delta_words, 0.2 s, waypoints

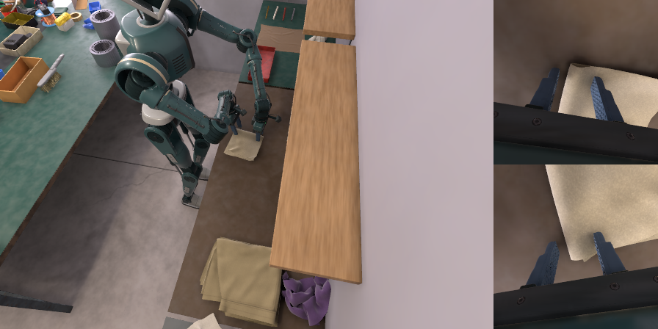R -48 1129 922, 25 95 -16, -35 -7 -93, 48. L 69 1131 880, -2 100 -6, -34 -7 -94, 44. Base. Camera 1929, 0 85 53, 100 0 0

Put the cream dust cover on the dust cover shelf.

R right 1 down 3 near 1 L down 2 near 1 B500500500
